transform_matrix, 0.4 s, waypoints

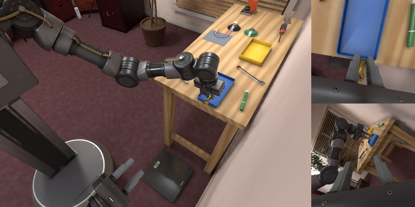R 559 178 107, 8 100 1, 68 -5 -73, 45. L 597 623 63, 11 29 -95, 99 -2 11, 15. Camera 747 85 683, -40 46 -79, 79 61 -5
right matrix: 0.728 0.681 0.079 0.559 -0.065 -0.046 0.997 0.178 0.683 -0.731 0.011 0.107; gripper: 0.045
left matrix: -0.014 0.994 0.106 0.597 0.957 -0.017 0.290 0.623 0.290 0.106 -0.951 0.063; gripper: 0.015

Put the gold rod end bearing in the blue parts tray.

right matrix: 0.723 0.686 0.083 0.558 -0.073 -0.044 0.996 0.178 0.687 -0.726 0.018 0.107
left matrix: -0.001 1.000 0.001 0.602 0.947 0.001 0.321 0.683 0.321 0.002 -0.947 0.056; gripper: 0.000
